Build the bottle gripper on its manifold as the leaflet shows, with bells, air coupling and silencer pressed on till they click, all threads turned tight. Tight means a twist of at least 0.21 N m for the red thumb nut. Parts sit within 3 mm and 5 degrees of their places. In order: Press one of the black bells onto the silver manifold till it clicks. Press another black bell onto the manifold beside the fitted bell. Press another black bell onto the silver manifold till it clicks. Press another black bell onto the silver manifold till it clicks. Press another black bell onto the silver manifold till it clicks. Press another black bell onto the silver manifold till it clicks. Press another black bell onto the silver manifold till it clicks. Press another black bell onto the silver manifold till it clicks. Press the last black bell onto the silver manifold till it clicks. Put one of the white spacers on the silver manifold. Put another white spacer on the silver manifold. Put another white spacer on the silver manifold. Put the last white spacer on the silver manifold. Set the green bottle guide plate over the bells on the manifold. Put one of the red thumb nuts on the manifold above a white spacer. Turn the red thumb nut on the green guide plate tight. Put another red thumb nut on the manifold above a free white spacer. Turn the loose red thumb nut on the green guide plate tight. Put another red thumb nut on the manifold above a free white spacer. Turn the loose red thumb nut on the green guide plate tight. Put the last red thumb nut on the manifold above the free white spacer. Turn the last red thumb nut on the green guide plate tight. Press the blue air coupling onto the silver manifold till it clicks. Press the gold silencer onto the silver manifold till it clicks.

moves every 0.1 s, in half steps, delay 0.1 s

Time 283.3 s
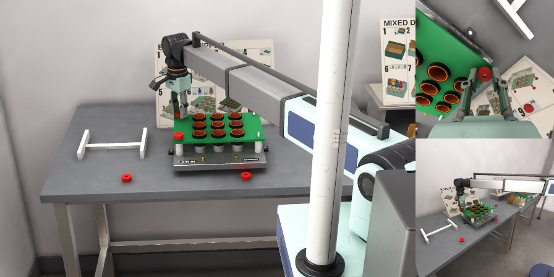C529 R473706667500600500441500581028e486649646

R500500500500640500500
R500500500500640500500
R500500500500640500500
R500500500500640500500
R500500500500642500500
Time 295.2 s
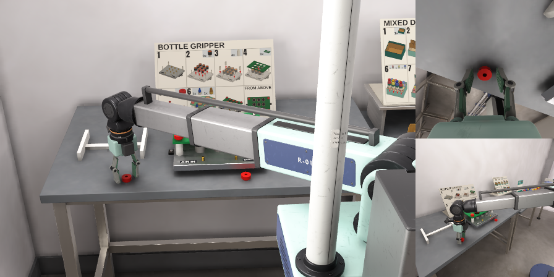C529 R434729609500600500586500550048e452669592

hold
hold
hold
hold
hold
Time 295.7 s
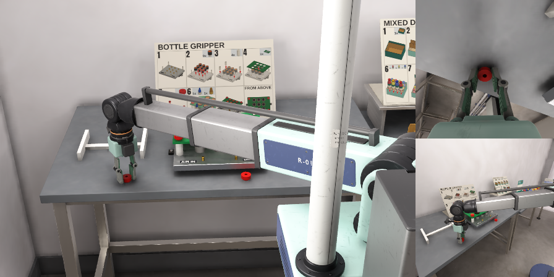C529 R434729609500600500586500550028e452670592

R500496500
R500474500500498500500
R500446500500494500500
R500412500500486500500
R501392502499478498500
R512386508499468498500
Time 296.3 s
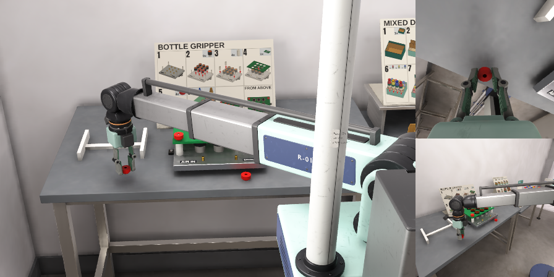C529 R434719609500600500584500555028e452663592

R527394516500460500500
R548416527500450500500
R564440537500444500500
R583466550500436500500
R597480559500428500500
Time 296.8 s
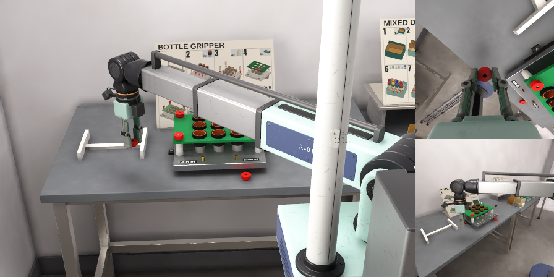C529 R442700614500600500561500580028e458645595

R608488565500422500500
R613492569500420500500
R616496569502420499500
R616496569502418499500
R615496567502418499500
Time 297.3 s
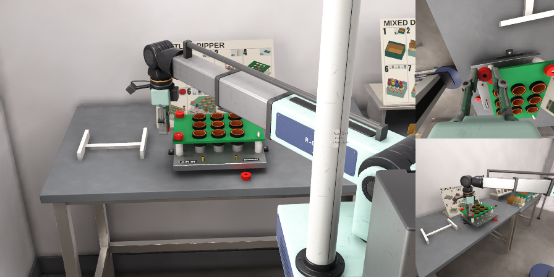C529 R466698628500600500507500600028e479642607

R616494569499418498500
R616494569499418498500
R614494570502418499500
R614496570502418499500
R616496569502420499500
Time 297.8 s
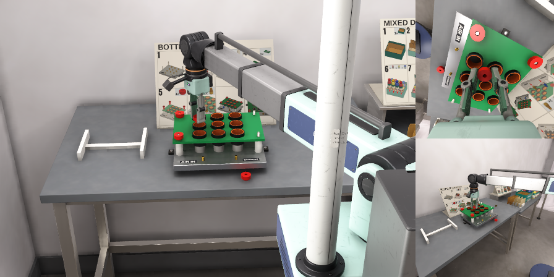C529 R491697642500600500449500586028e501641619

R616494569500420500500
R616494569500418500500
R613494569500418500500
R610496566500420500500
R601496561502428499500
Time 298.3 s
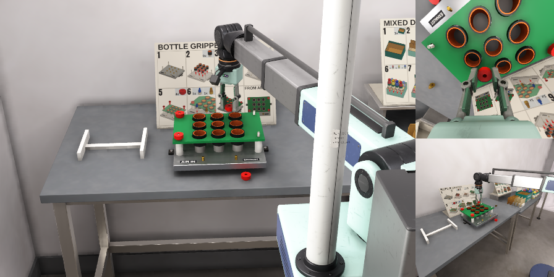C529 R516696657500600500409500541028e523640632

R589502553502436499500
R572522543502446499500
R557540535500454500500
R535538522500470500500
hold
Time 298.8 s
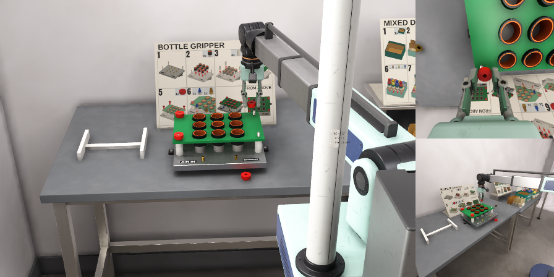C529 R533700667500600500400500499028e538642642

R504506502
hold
hold
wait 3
R500504500
R500510500
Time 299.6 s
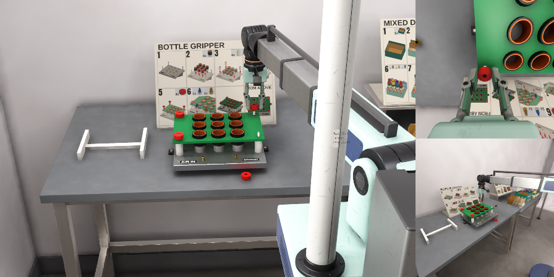C529 R534701668500600500400500496028e540645643

R500516500
R500518500
hold
hold
hold
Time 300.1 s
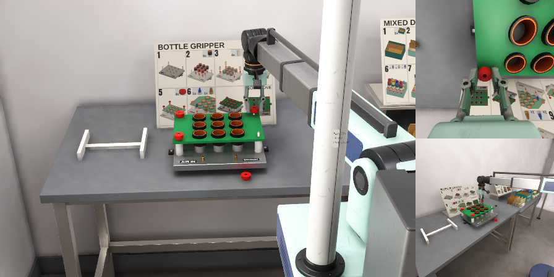C529 R534704668500600500400500496028e540647643

hold
R500504500
R500508500500508500500
R500508500500546500500
R500504500500590500500
R500502500500624500500
R500502500500636500500
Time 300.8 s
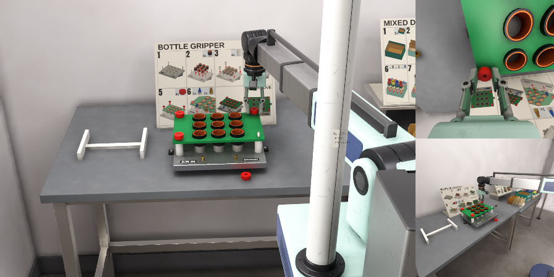C529 R534705668500600500402500518028e540648643

R500502500500640500500
R500502500500640500500
R500502500500640500500
R500502500500640500500
R500502500500640500500
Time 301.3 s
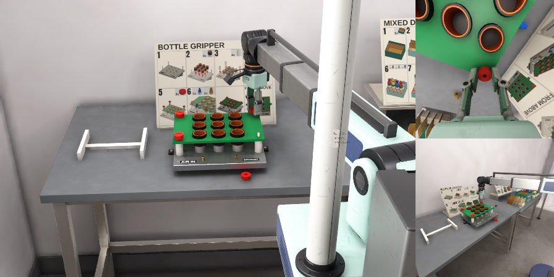C529 R534705668500600500464500593028e540648643

R500502500500640500500
R500502500500640500500
R500502500500640500500
R500502500500642500500
R500502500500642500500
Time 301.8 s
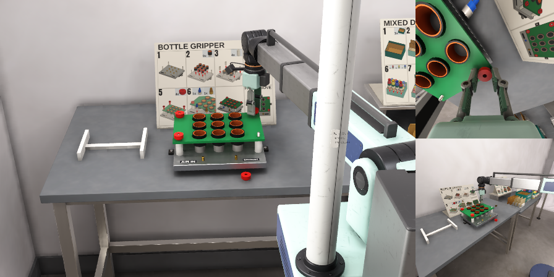C529 R534705668500600500563500578028e540648644

R500502500500640500500
R500502500500640500500
R500502500500640500500
R500502500500640500500
R500502500500640500500
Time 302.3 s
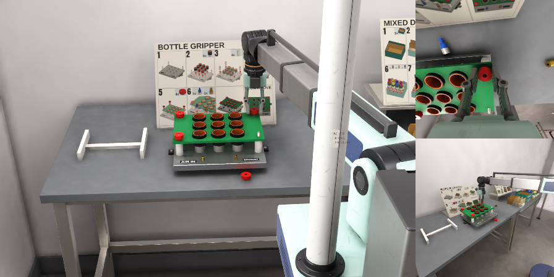C529 R534705668500600500599500485028e540648643

R500502500500640500500
R500502500500640500500
R500502500500640500500
R500502500500642500500
R500502500500642500500
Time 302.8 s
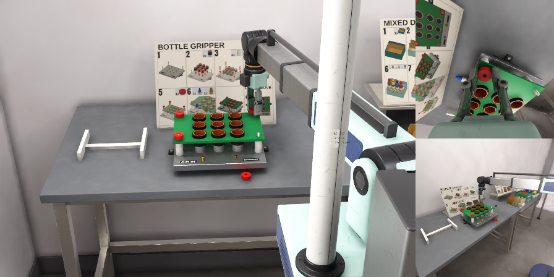C529 R534705668500600500537500407028e540648643

R500502500500640500500
R500500500500640500500
R500500500500640500500
R500500500500634500500
R500500500500594500500
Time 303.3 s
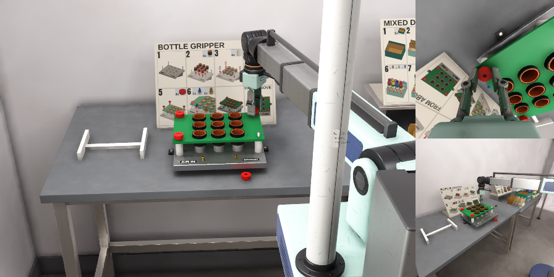C529 R534705668500600500438500422028e540648643

R500500500500550500500
hold
hold
hold
R500500500500500500510
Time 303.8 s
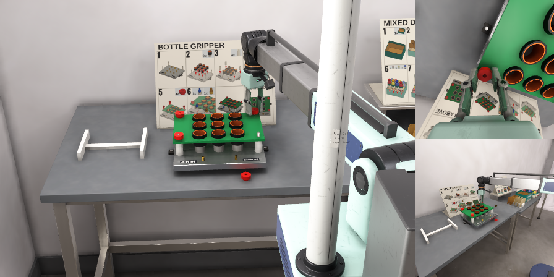C529 R534705668500600500411500454028e540648643

R500500500500500500509
hold
hold
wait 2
R500500500500492500500
R500500500500454500500
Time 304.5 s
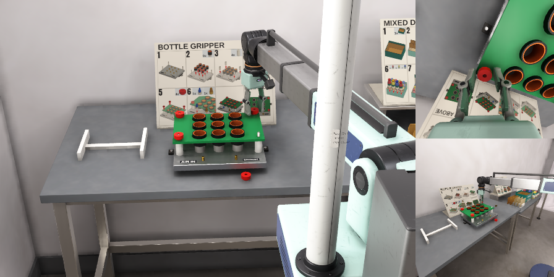C529 R534705668500600500411500454037e540648643

R500500500500410500500
R500500500500376500500
R500500500500364500500
R500500500500360500500
R500500500500360500500
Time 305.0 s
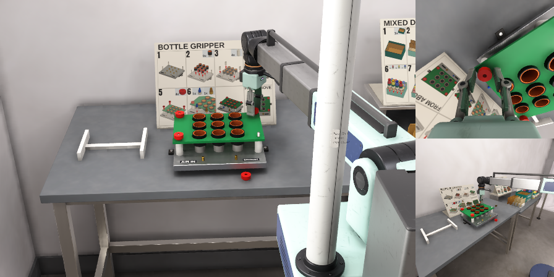C529 R534705668500600500455500411037e540648643

R500500500500360500500
R500500500500360500500
R500500500500360500500
R500500500499360498500
R500500500499360498500
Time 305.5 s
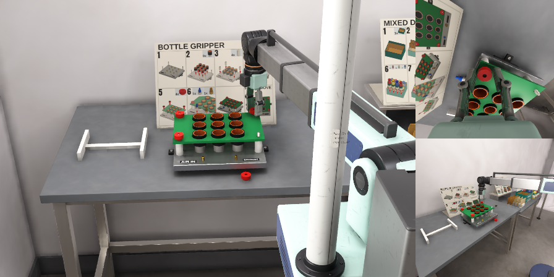C529 R534705668500600500555500416037e540648643

R500500500500360500500
R500500500500358500500
R500500500500358500500
R500500500500360500500
R500500500500360500500
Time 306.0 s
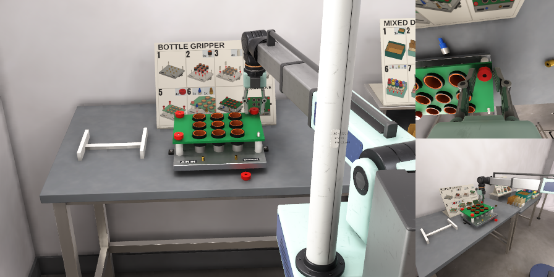C529 R534705668500600500600500506037e540648643

R500500500500360500500
R500500500499360498500
R500500500499360498500
R500500500500360500500
R500500500500360500500
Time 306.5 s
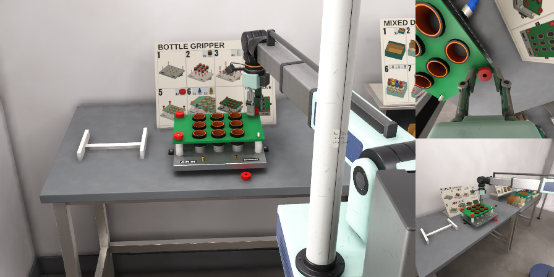C529 R534705668500600500545500589037e540648643

R500500500500360500500
R500500500500360500500
R500500500500360500500
R500500500500360500500
R500500500500360500500
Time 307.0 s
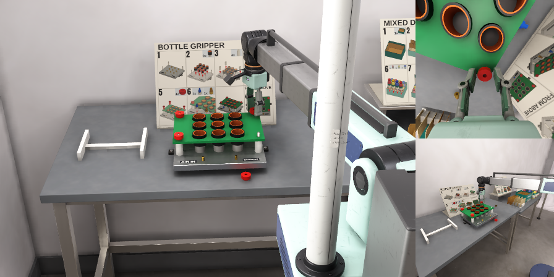C529 R534705668500600500446500584037e540648643

R500500500500360500500
R500500500500366500500
R500500500500406500500
R500500500500450500500
hold
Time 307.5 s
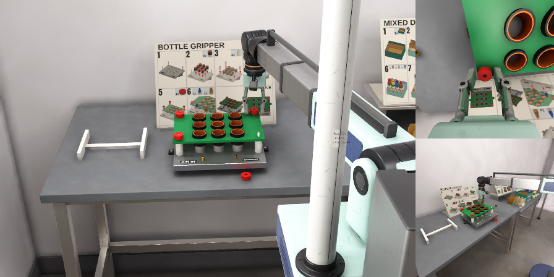C529 R534705668500600500400500502037e540648643

R500500500500496500481
hold
hold
hold
hold
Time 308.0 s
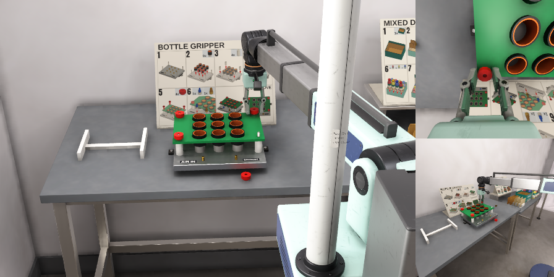C529 R534705668500600500400500495029e540648643

hold
R500500500500508500500
R500500500500548500500
R500500500500592500500
R500500500500624500500
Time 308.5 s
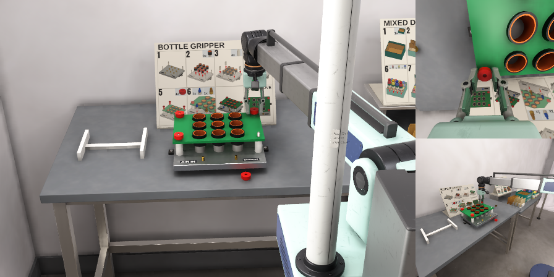C529 R534705668500600500400500510028e540648643

R500500500500636500500
R500500500500640500500
R500500500500640500500
R500500500500640500500
R500500500500640500500
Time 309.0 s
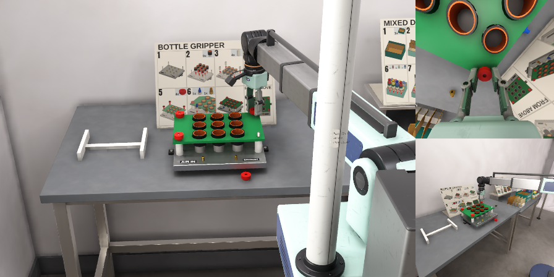C529 R534705668500600500455500589028e540648644

R500500500500640500500
R500500500502640499500
R500500500502640499500
R500500500502640499500
R500500500501640502500
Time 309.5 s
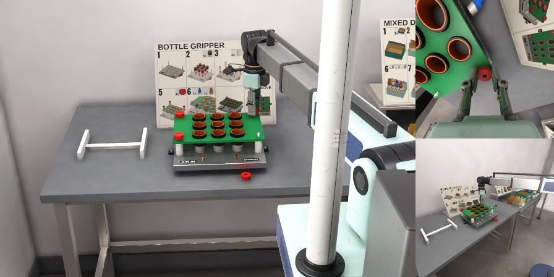C529 R534705668500600500554500584028e540648644

R500500500501642502500
R500500500502642499500
R500500500500640500500
R500500500500640500500
R500500500500640500500
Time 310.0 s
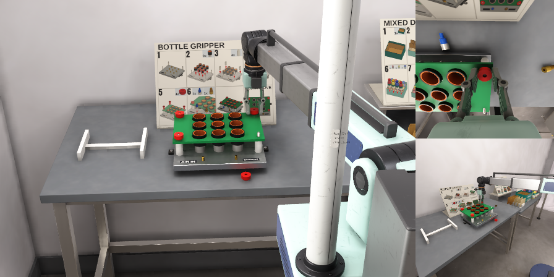C529 R534705668500600500600500495028e540648644

R500500500500640500500
R500500500500640500500
R500500500500640500500
R500500500500642500500
R500500500499642498500
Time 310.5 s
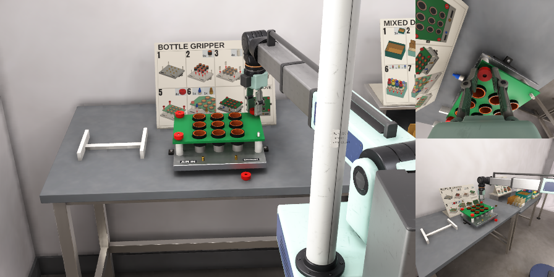C529 R534705668500600500546500411028e541648643

R500500500499640498500
R500500500500640500500
R500500500500640500500
R500500500500640500500
R500500500500632500500
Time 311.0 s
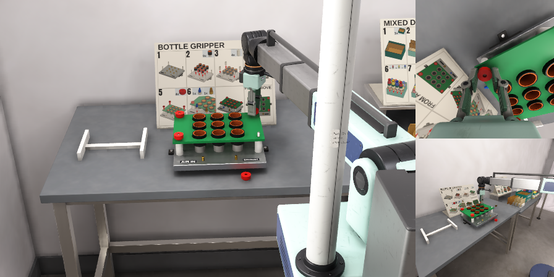C529 R534705668500600500446500416028e540648643

R500500500500594500500
R500500500500550500500
hold
hold
hold
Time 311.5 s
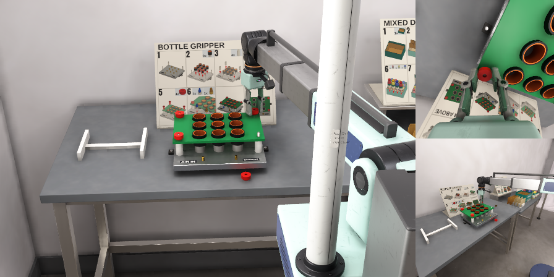C529 R534706668500600500411500454028e540648643

R500500500500500500510
R500500500500500500509
hold
hold
R500500500500492500500
R500500500500454500500
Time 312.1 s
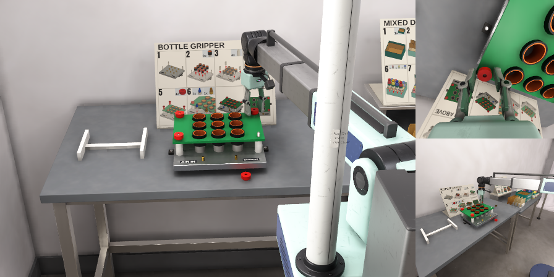C529 R534706668500600500411500453037e540648643

R500500500500410500500
R500500500500376500500
R500500500500364500500
R500500500500360500500
R500500500500360500500
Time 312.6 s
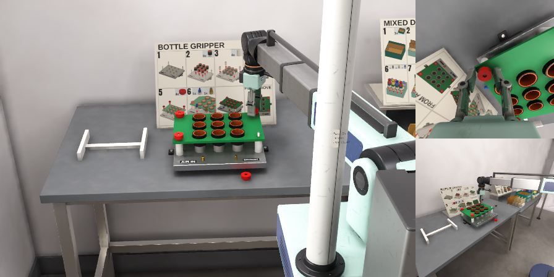C529 R534706668500600500465500406037e540648643

R500500500500360500500
R500500500500360500500
R500500500499360498500
R500500500499360498500
R500500500499360498500
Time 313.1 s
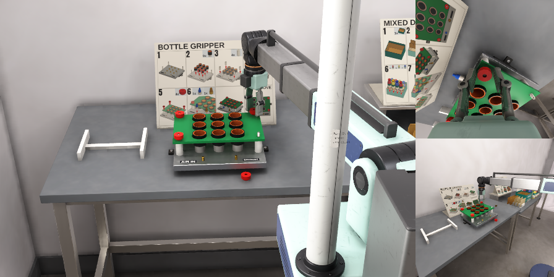C529 R534705668500600500563500423037e540648643

R500500500500360500500
R500500500500360500500
R500500500500360500500
R500500500500360500500
R500500500500360500500
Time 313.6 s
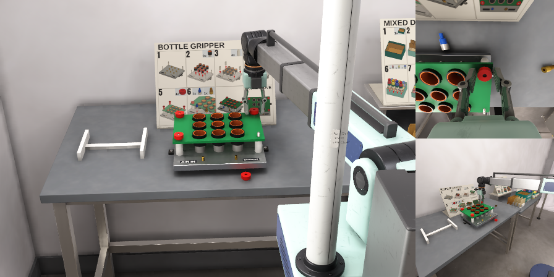C529 R534706668500600500599500516037e540648643

R500500500500360500500
R500500500499360498500
R500500500499360498500
R500500500500360500500
R500500500500360500500
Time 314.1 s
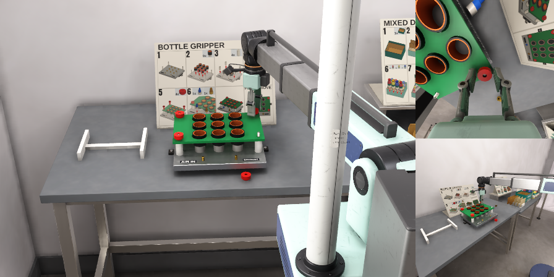C529 R534706668500600500536500593037e540648643

R500500500500360500500
R500500500500358500500
R500500500500358500500
R500500500500360500500
R500500500500360500500
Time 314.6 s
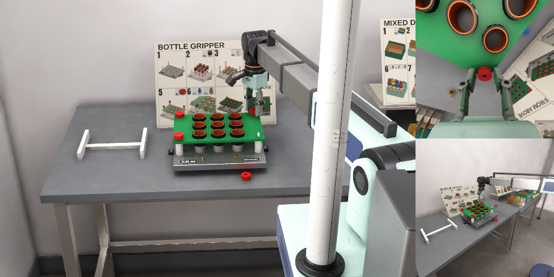C529 R534705668500600500437500578037e540648643

R500500500500360500500
R500500500500368500500
R500500500500406500500
hold
R500500500500484500500
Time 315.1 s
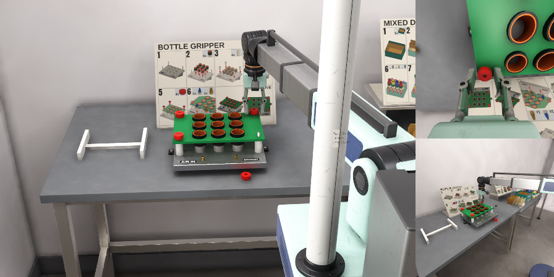C529 R534705668500600500400500499037e540648643

R500500500500496500481
hold
hold
hold
R500500500500508500500
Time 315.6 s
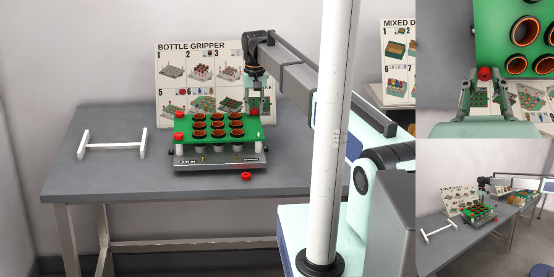C529 R534705668500600500400500495029e540648643

R500500500500548500500
R500500500500592500500
R500500500500624500500
R500500500500636500500
R500500500500640500500
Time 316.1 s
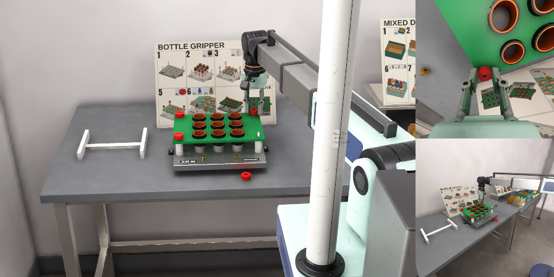C529 R534706668500600500411500546029e540648643

R500500500500640500500
R500500500500640500500
R500500500500640500500
R500500500500640500500
R500500500500640500500
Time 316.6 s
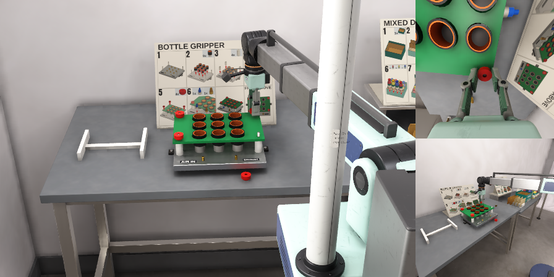C529 R534706668500600500495500600029e540648643

R500500500500640500500
R500500500500640500500
R500500500500640500500
R500500500500642500500
R500500500500642500500
